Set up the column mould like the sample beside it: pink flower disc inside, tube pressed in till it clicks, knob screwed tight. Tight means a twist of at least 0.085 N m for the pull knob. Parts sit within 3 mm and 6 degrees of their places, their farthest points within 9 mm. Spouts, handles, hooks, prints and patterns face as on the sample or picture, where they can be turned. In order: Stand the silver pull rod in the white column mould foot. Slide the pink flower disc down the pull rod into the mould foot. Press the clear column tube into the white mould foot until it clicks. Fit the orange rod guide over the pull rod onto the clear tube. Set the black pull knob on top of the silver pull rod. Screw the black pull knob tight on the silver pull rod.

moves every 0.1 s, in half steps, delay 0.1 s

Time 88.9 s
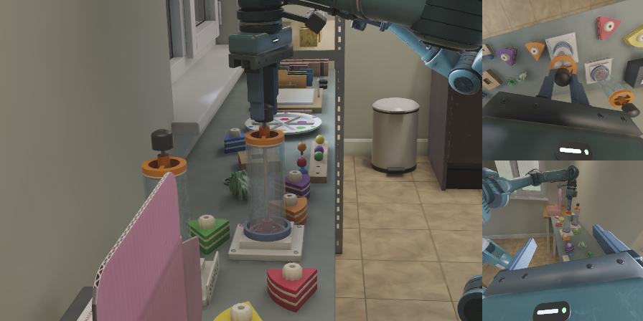C518 R561544620469508405409470528110e637585658 L505566498500600500448500415028e561523450

hold
hold
L500500500500498500510
L500500500500498500508
hold
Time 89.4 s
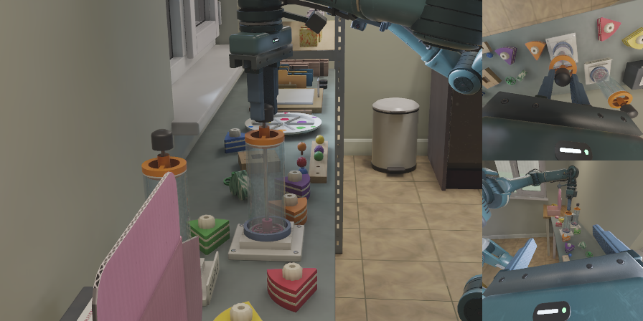C518 R561544620469508405409470528110e636585658 L505566498500600500450500414034e561523450

hold
L500500500500498500500
L500500500500482500500
L500500500500458500500
L500500500500426500500
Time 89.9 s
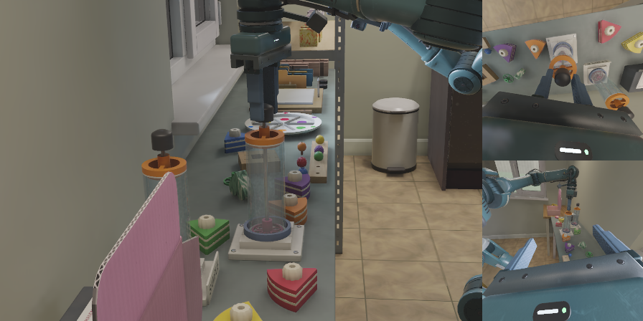C518 R561544620469508405409470528110e637585658 L505566498500600500454500411036e561523450

L500500500500406500500
L500500500500428500500
hold
L500500500500494500500
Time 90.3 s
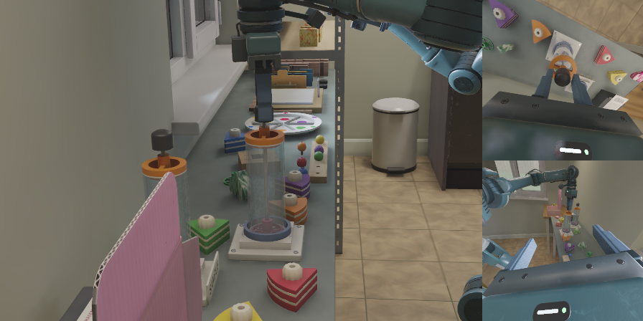C518 R561544620469508405409470528110e637585658 L505566498500600500508500400036e561523450

hold
L500500500500502500488
L500500500500520500500
L500500500500544500500e498494504
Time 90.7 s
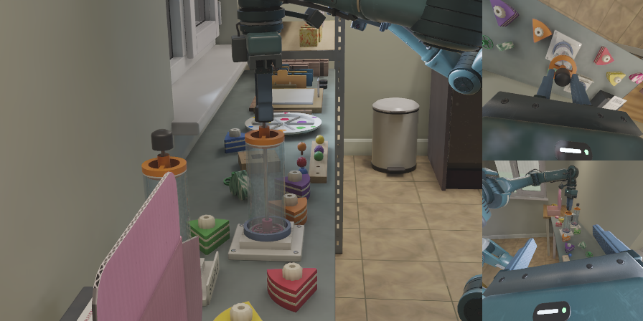C518 R561544620469508405409470528110e637585658 L505566498500600500507500400029e561523450

L500500500500574500500
L499500502500596500500
L499500502500574500492
L500500500500536500500
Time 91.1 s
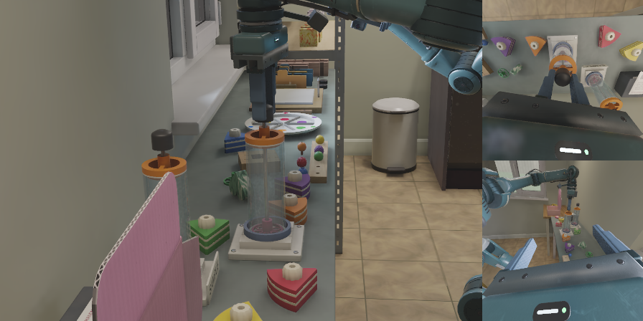C518 R561544620469508405409470528110e636585658 L505566498500600500457500410029e561523450

hold
L500500500500504500504
L500500500500502500520
hold
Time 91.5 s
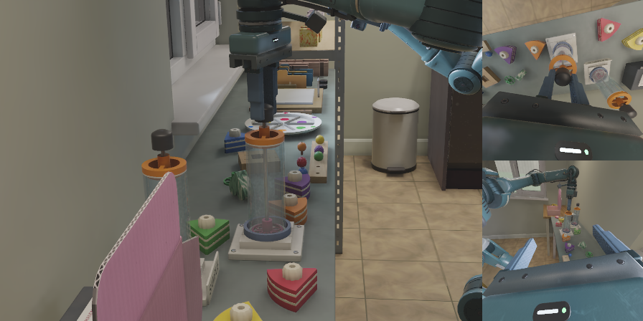C518 R561544620469508405409470528110e637585658 L505566498500600500450500413032e561523450

hold
hold
hold
hold
L500462500
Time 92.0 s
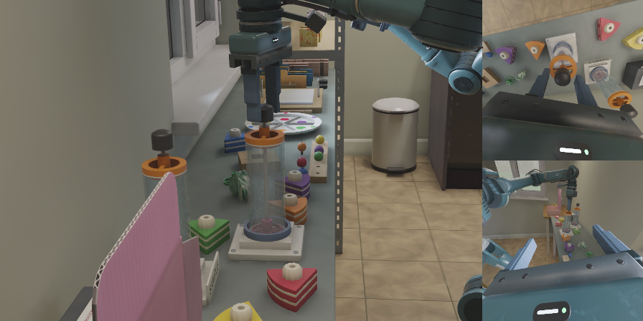C518 R561544620469508405409470528110e637585658 L505566498500600500450500414048e561523450

L503426499
L520414501500488500500
L539430498500476500500e516474491
L560452498500468500500
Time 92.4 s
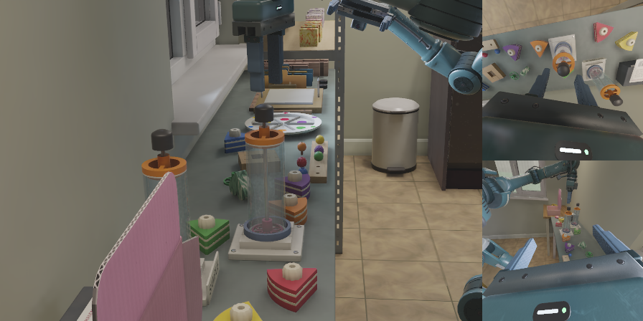C518 R561544620469508405409470528110e637585658 L508553498500600500455500411048e561520452

L576474498500468500500
L585492498498468499500
L581504498498470499500
L551506498500480500500
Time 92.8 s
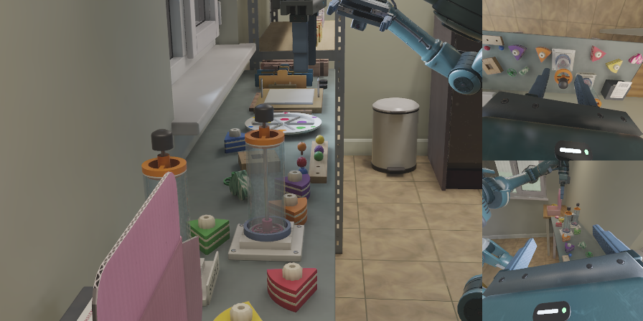C518 R561544620469508405409470528110e636585658 L523548498499600500476499403048e567519445

L521504500501492498500
hold
hold
hold
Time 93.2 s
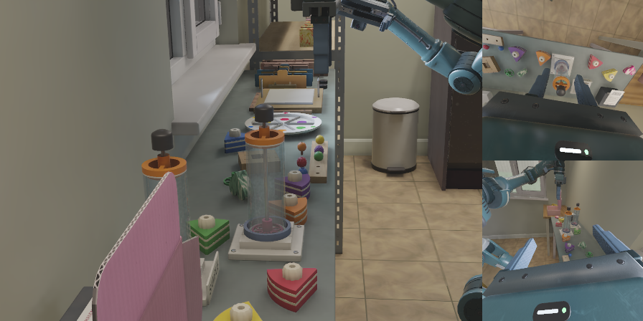C518 R560544620469508405409470528110e636585658 L528548498500600500482500402048e569521442

hold
hold
hold
hold
